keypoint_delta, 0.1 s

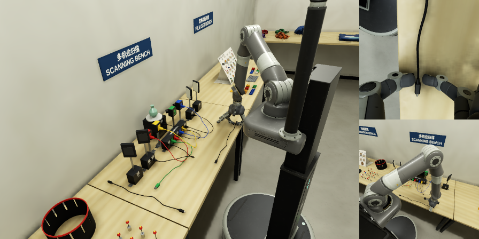R 341 952 1417, -2 100 0, -89 -2 45, 11, tips 0 -19 158, 30 125 157, 0 16 160, -30 125 157. Base. Camera 956, -4 52 85, 100 8 0

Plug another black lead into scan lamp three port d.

R500501500492500504507500496t500504500i500500500m500495500r500500500 B500500500
